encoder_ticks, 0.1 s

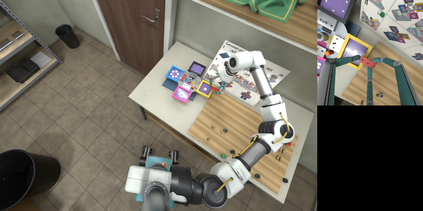R joints 96 51 -78 75 -94 101 -43, 632 -316 119, -1 0 -100, -39 -92 0, 36, tips 0 -41 199, 15 7 200, -15 7 199. Torso joints 260. Base. Camera 137 -1 957, 35 6 -93, 16 -99 -1
3143,2628,1155,2901,982,3196,1555,36,0,-41,199,15,7,200,-15,7,199,260,0,0,2048

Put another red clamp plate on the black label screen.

3158,2489,1153,2783,967,3194,1565,21,0,-35,199,0,1,194,1,1,194,260,0,0,2048
